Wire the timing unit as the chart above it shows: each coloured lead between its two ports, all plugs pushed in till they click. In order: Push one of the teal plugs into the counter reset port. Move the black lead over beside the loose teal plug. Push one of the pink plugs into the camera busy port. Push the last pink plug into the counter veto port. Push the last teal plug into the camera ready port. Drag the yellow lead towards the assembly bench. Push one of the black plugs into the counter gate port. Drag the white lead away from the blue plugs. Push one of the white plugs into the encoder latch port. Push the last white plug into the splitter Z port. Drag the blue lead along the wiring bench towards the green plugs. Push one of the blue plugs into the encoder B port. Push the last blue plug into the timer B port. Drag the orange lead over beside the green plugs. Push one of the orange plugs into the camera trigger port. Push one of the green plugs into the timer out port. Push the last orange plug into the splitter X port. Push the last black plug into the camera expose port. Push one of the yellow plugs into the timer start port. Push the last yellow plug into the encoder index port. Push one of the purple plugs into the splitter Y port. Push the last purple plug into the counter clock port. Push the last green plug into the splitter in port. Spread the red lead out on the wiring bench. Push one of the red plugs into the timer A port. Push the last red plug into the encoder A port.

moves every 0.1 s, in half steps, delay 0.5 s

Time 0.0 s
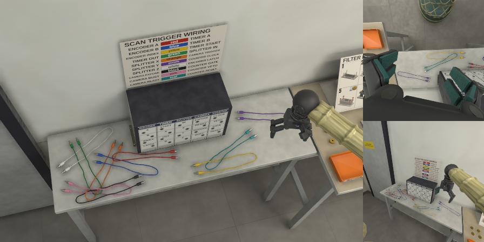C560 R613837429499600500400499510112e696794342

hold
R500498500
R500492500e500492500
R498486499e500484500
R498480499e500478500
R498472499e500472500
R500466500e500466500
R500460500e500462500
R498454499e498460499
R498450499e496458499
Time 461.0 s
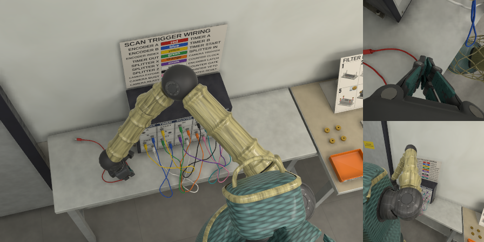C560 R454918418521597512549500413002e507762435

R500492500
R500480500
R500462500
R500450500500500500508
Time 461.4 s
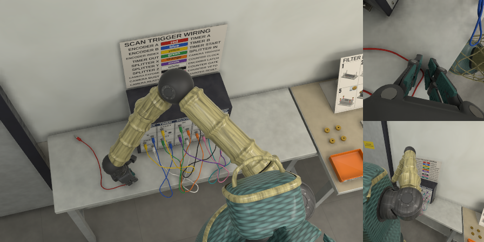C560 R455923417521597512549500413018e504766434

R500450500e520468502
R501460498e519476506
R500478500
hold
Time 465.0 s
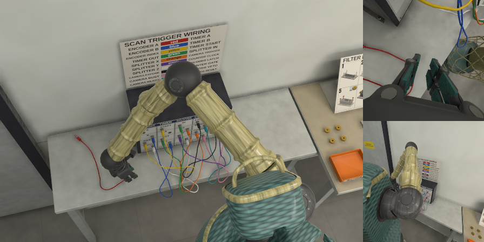C560 R456910417521597512549500413026e509757434

hold
hold
hold
hold
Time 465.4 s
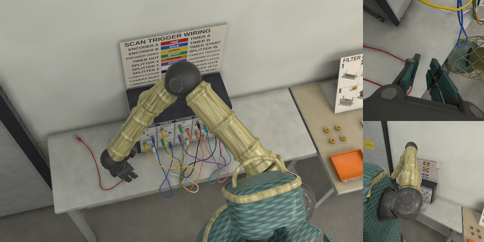C560 R456910417521597512549500413026e509757434

hold
hold
hold
hold
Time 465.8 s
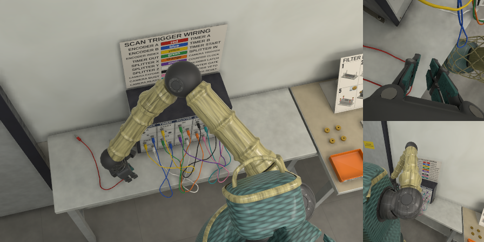C560 R456910417521597512549500413026e509757434

hold
hold
hold
hold
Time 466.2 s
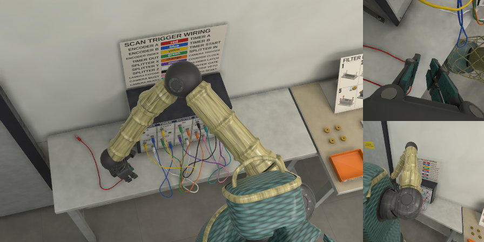C560 R456910417521597512549500413026e509757434

hold
hold
hold
hold
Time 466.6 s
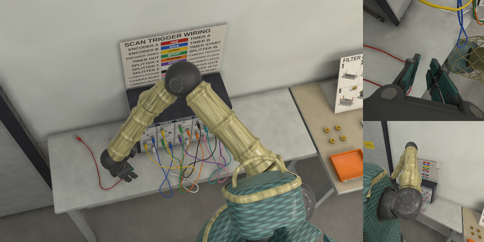C560 R456910417521597512549500413026e509757434

hold
hold
hold
hold
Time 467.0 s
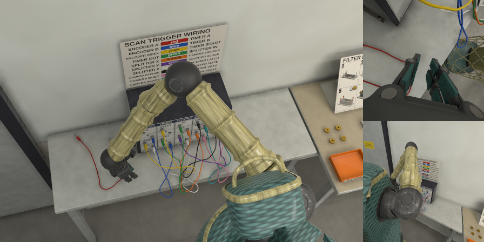C560 R456910417521597512549500413026e509757434

hold
hold
hold
hold
